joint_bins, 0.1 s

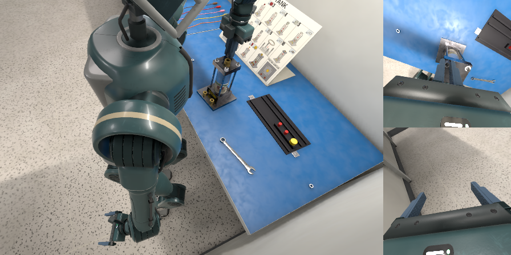R joints 1 24 -114 36 -79 43 -166, -183 -311 478, -82 -1 -57, -1 100 0, 110. L joints 130 64 -107 133 -64 93 105, 306 228 1094, 0 -1 -100, 62 -79 1, 12. Torso joints 406. Base. Camera 134 -428 1568, 6 55 -84, 100 2 9

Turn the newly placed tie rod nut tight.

127 127 129 125 129 128 126 255 128 128 128 128 128 128 86 19 129 128 128 128
